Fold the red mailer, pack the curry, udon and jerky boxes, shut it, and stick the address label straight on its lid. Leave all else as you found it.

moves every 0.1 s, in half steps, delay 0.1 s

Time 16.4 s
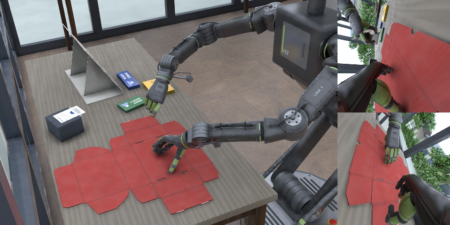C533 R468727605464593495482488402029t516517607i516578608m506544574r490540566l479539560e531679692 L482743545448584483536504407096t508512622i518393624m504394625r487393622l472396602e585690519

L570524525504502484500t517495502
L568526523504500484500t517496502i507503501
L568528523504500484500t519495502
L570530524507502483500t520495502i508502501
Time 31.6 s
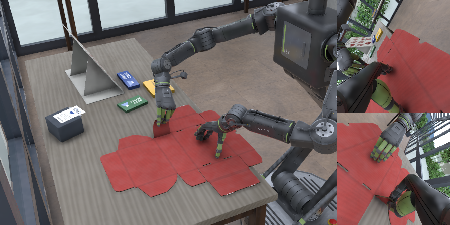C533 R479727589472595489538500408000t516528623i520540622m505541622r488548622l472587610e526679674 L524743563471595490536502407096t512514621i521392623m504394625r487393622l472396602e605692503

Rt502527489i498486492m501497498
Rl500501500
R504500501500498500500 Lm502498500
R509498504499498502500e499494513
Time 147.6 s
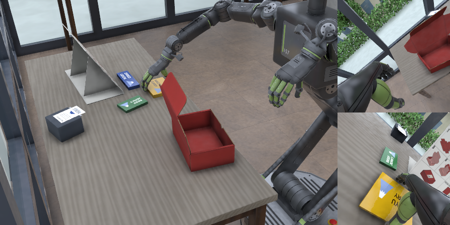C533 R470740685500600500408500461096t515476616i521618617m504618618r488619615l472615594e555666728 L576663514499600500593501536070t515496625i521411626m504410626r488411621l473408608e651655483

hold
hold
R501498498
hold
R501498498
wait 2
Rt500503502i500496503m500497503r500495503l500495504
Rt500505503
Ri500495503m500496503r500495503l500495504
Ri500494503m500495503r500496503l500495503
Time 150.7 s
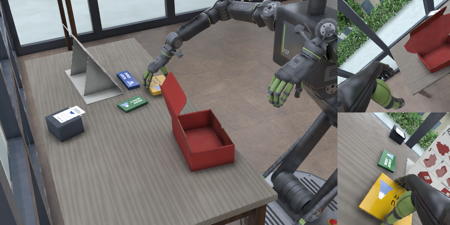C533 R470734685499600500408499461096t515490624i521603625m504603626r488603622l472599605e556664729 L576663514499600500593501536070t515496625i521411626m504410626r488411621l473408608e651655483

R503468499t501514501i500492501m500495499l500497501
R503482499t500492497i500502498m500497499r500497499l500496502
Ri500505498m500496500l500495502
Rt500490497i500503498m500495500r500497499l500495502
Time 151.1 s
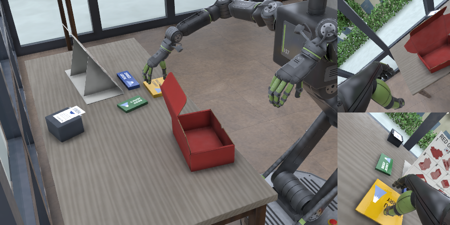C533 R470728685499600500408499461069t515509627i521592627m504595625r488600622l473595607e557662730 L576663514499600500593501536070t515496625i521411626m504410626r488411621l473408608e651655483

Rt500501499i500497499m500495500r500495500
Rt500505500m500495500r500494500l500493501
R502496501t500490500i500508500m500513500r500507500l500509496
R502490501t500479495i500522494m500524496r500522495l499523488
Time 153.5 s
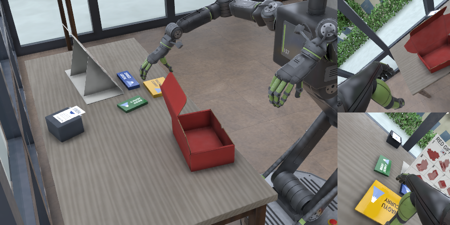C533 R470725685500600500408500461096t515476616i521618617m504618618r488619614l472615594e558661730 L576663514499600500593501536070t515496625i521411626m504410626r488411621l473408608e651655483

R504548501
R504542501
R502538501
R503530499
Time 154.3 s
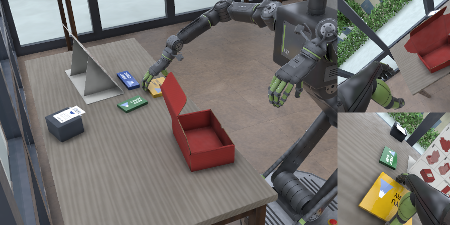C533 R471740686500600500407500462096t515476616i521618617m504618618r488619614l472615594e556666728 L576663514499600500593501536070t515496625i521411626m504410626r488411621l473408608e651655483

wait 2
Rt500504503i500495503m500495503r500494504l500495504
hold
Ri500495503m500496503r500494504l500495504
Rt500502501i500496503m500496503r500494503l500491506
Rt500502501i500496503m500496503r500494503
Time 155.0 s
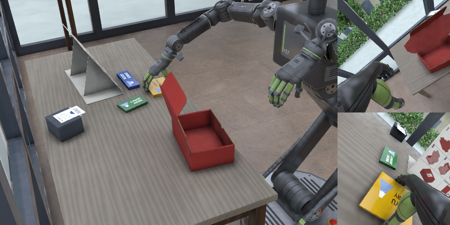C533 R471740686500600500407501462096t515480619i521613620m504614621r488613618l472609599e556666728 L576663514499600500593501536070t515496625i521411626m504410626r488411621l473408608e651655483

Rt500502501i500495503m500495503r500494502
Rt500497498i500493503m500494502r500495501l500496502
Ri500498501m500494502r500501500l500496502
Rm500495501r500502500
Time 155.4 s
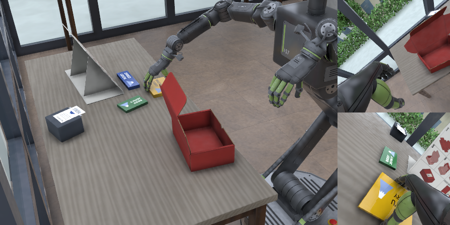C533 R470740686500600500407500462096t515481619i521608623m504608625r488606621l472600604e556666728 L576663514499600500593501536070t515496625i521411626m504410626r488411621l473408608e651655483

Ri500501499m500495500
Rt500501501i500498501m501500500r500499500l500502499
Rt500507503i500495502m500499500r500498501
Rt500515505i500491503m500497501r500497501
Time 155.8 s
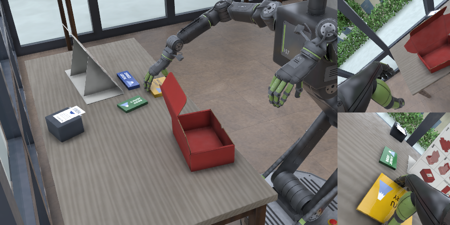C533 R471740686500600500407500462096t515478618i521607623m504603625r488608621l472598606e556666728 L576663514499600500593501536070t515496625i521411626m504410626r488411621l473408608e651655483

Rt500519505i500489503m500495501
Rt500516504m500494501r500498500
Rt500515503i500486503m500490500l500499501
R501498498i499486504r500498500
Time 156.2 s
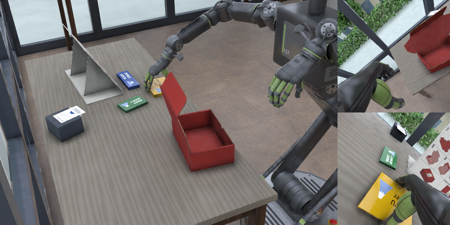C533 R471740686501600500407501462096t515485621i521606624m504604626r488605622l472600605e556666728 L576663514499600500593501536070t515496625i521411626m504410626r488411621l473408608e651655483

R501492498r500497501
R500484500
R500476500
R502468501
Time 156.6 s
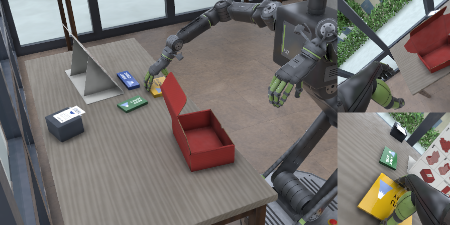C533 R471739686501600500407501462096t516485621i521606624m504603625r488604622l473597606e556665728 L575663514499600500593501536070t515496625i521411626m504410626r488411621l473408608e651655483

R502460501t498514503i500486504r500499500
R500458500
R501460498
R503472499
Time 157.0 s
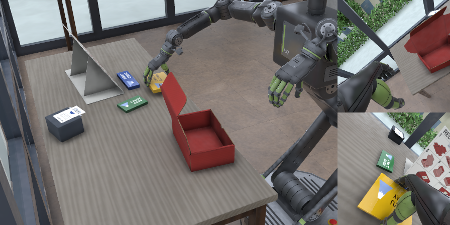C533 R470732686500600500407500462096t516485622i521606624m504603625r488604622l473597606e557663730 L576663514499600500593501536070t515496625i521411626m504410626r488411621l473408608e651655483

R502484501t497513502r500498500
hold
hold
hold
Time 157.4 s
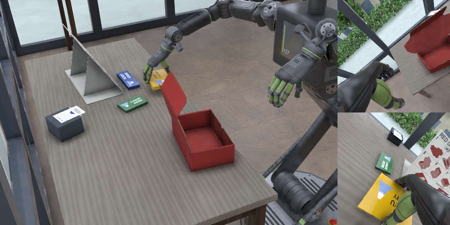C533 R471728686501600500407501462096t515485622i521606624m504604625r488604622l473597606e558662730 L576663514499600500593501536070t515496625i521411626m504410626r488411621l473408608e651655483

R510478485t497512502i500485504m501490501r500497501
R521464469
R535466445
R548482422
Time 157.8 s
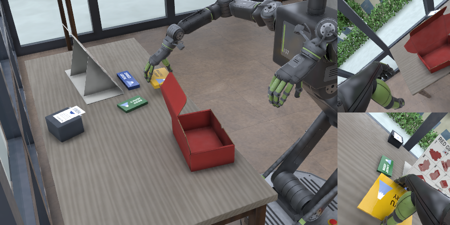C533 R473724682500600500407500462096t515485622i521605624m504603625r488604622l473597606e558661731 L575663514499600500593501536070t515496625i521411626m504410626r488411621l473408608e651655483

R555492410
R557498411
R556498413
R554496412t499512502i499486504e475512482
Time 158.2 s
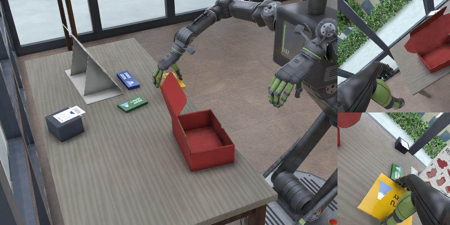C533 R485723663500600501407500462096t514485622i521605624m505603625r488604622l473597606e557662730 L576663514499600500593501536070t515496625i521411626m504410626r488411621l473408608e651655483

R553490409
R549484410
R545480408499500497500
R541476409
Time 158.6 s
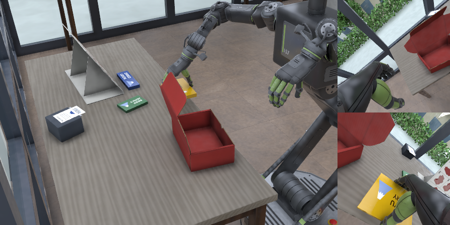C533 R495721644500600500407500463096t515484622i521605624m505603625r488603622l473597606e551666724 L576663514499600500593501536070t515496625i521411626m504410626r488411621l473408608e651655483

R538472410500504500500
R539470408500508500500
R539470408500510500500e443520415
R539470408500510500500e445516405
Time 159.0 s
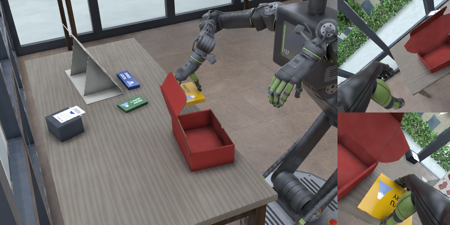C533 R504716624501600500406500467096t515484622i521605624m505603625r488603622l473597606e540673711 L576663514499600500593501536070t515496625i521411626m504410626r488411621l473408608e651655483

R537476407500510500500e451516397
R533482406500512500500e457518391
R529486406e467512388
R528492403500504500500e476510387
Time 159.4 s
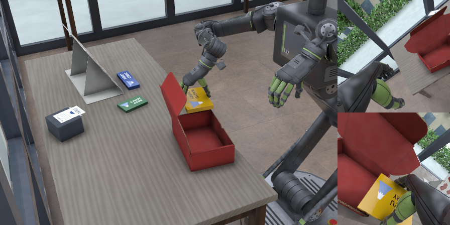C533 R511712603500600500403500475096t515484622i521605624m505603625r488603622l473597606e529676689 L576663514499600500593501536070t515496625i521411626m504410626r488411621l473408608e651655483

R526496403e484504388
R526498403499500502500
R526498403
R524496406
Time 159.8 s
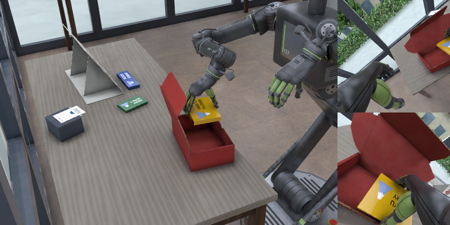C533 R516711582500600500403500476096t515484622i521605624m505603625r488603622l473597606e525678665 L576663514499600500593501536070t515496625i521411626m504410626r488411621l473408608e651655483

R519498426
R514500449
R508498475
hold
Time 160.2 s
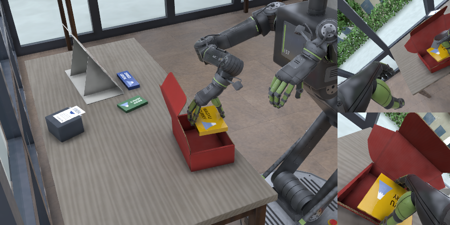C533 R520712567500600500403500476096t515484622i521605624m505603625r488603622l473597606e527678648 L576663513499600501593501536070t515496625i521411626m504410626r488411621l473408608e651655483

hold
hold
hold
Rt497512502i499485504r501497501
hold
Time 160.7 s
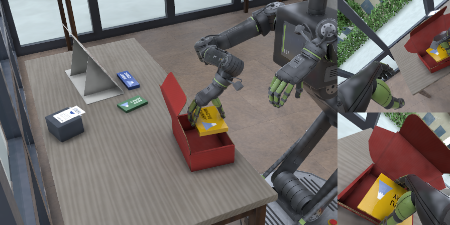C533 R520712566500600500403500476096t515484622i521605624m505603625r488603622l473597606e527678647 L576663514499600501593501536070t515496625i521411626m504410626r488411621l473408608e651655483

R500498504
hold
hold
R501496503
hold
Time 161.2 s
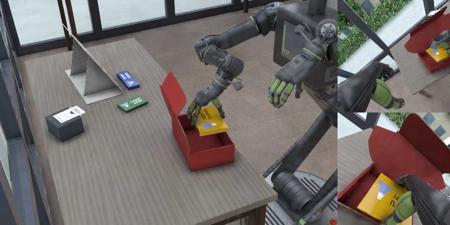C533 R520712567500600500403500476096t515484621i521605625m505603626r488603622l473597606e527679647 L576663514499600501593501536070t515496625i521411626m504410626r488411621l473408608e651655483

R494500500
R481508494502502501500e500494496
R475520492e500498494
R480530496e503508499
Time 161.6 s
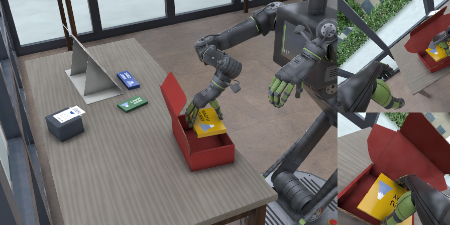C533 R517713566500600501403500476096t515484621i521605625m505603626r488603622l473597606e527678647 L576663514499600501593501536070t515496625i521411626m504410626r488411621l473408608e651654483

R489540500
R495542502
R499546504
R499548502
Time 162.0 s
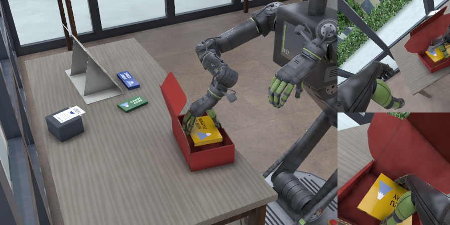C533 R514723565500600501403500476096t515484621i521605625m505603626r488603622l473597606e528681647 L576663514499600501593501536070t515496625i521411626m504410626r488411621l473408608e651655483

R497548501
R499548502
R499542502
R501532503e504510500
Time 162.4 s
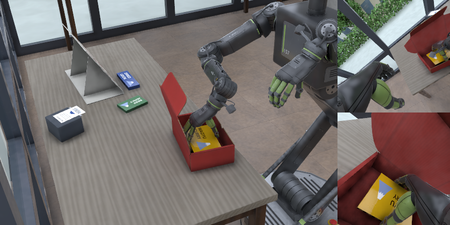C533 R514734565500600501403500477096t515484621i521605625m505603626r488603622l473597606e531687648 L576663514499600501593501536070t515496625i521411626m504410626r488411621l473408608e651655483

R501520503t499512502i499486503m500491501r500498500e503504499
R501512503e503504499
R501506503e503504499
Re501502498
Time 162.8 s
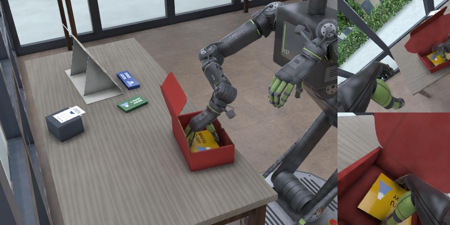C533 R513738565500600500403500477096t515483621i521604625m504602626r488603622l473597606e531689648 L576663514499600501593501536070t515496625i521411626m504410626r488411621l473408608e651655483

R503502503500500500500
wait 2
R501496503500500500500
hold
Rr499498501
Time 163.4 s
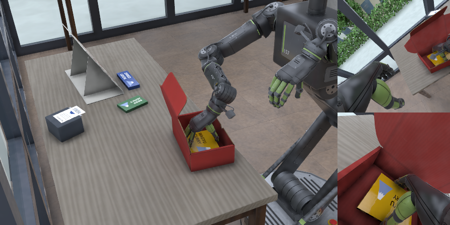C533 R513738565501600500403501476096t515483621i521604625m504601626r488602622l473597606e531689648 L576663514499600501593501536070t515496625i521411626m504410626r488411621l473408608e651655483

hold
R501498503t499508502i500493502m500496500r500499500 L502496494500498500500
Rt500501500i500499500m500499500r501500500l500501500 L506494474500494500500
R501494503t500499499i500502499m500502500r501502500l500501499 L511492451500486500500
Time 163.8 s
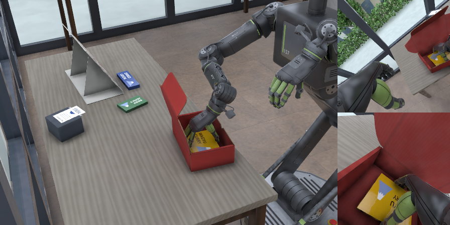C533 R513738565500600500403500476096t516481620i521604625m504601626r488602623l472598606e531689648 L576663511499600501593500538070t515496625i521411626m504410626r488411621l473408608e653654483

R502484501t500497498i500504499m500504500r500505499l500503498 L513492430498476499500
R502466501t499496497i500511495m500510496r500510496l500507496 L515494418498468499500
R504440501t500498498r499509496l500511494 L515496413498464499500
R503422503t500502501i500507496m500507496r499506497l499510494 L515496420498470499500
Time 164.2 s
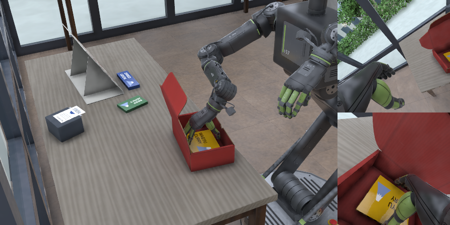C533 R514734565500600500403500476096t515477618i521608623m504608624r488609620l473603603e531687648 L579662496500600500584500554070t515496625i521411626m504410626r488411621l473408608e659653485

R503416503 L512496438500484500500
R511420504t499503501r500501499e486460492 L508496458500494500500
R533426509t501501501 L503498482
R538438524t500501500
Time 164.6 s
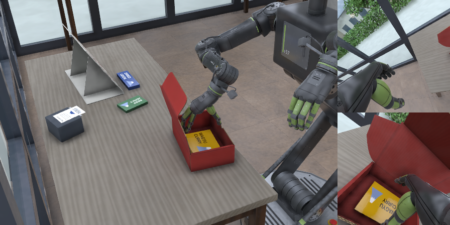C533 R516717565500600500403500476096t515481619i521610623m504613621r488613618l472611598e528680647 L581662484500600501578500563070t515496625i521411626m504410626r488411621l473408608e664652486

R516462547
R489482575500498500500 L502496505
R475498606500494500500
R470504624500492500500t500499500e496496634
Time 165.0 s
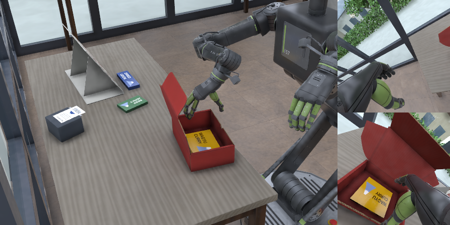C533 R518710577500600500403500475096t515481619i521610623m504613621r488613618l472611598e526678655 L581662483500600500578500563070t515496625i521411626m504410626r488411621l473408608e664652486

R470506630501490498500i501504497e509490646
R470506630501490498500e524488645
R468508629500490500500e539484645
R464510628500492500500e552478639
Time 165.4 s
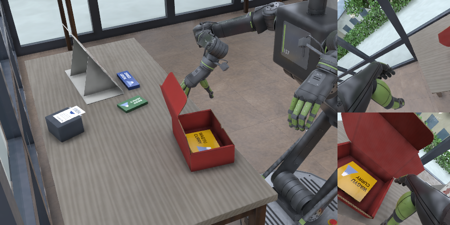C533 R511711605500600500405500468096t515481619i521610623m504613621r488613618l472611598e528676685 L581662484500600500578500563070t515496625i521411626m504410626r488411621l473408608e665651486

R457514625500492500500e562472630
R451518623500492500500
R446522620500492500500
R444522620500492500500
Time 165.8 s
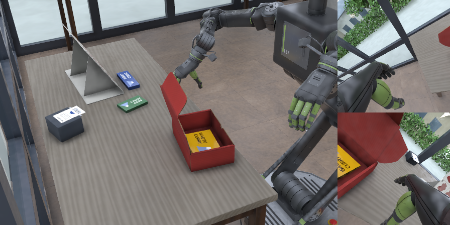C533 R499716634500600500408500461096t515481619i521610623m504613621r488613618l472611598e545669718 L581662484500600500578500563070t515496625i521411626m504410626r488411621l473408608e665652486

R443522617500494500500
R443520617500496500500
R438518618
R433512613
